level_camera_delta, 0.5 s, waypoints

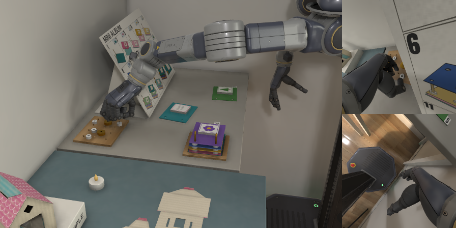R 463 640 1351, 62 76 -18, -76 64 9, 96, tips 15 -12 123, 21 106 124, 4 106 125, -13 107 122, -28 104 102. L -162 576 1059, -2 100 4, 90 0 44, 12, tips 17 -28 107, 17 -66 108, 6 -44 74, -10 -40 66, -22 -39 60. Base. Camera 1401, 0 46 89, 100 0 0

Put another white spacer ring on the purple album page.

R500500500500500500500 L501522499500500500499t500500500i500500500m500500500r500500500l500500500 B500500500
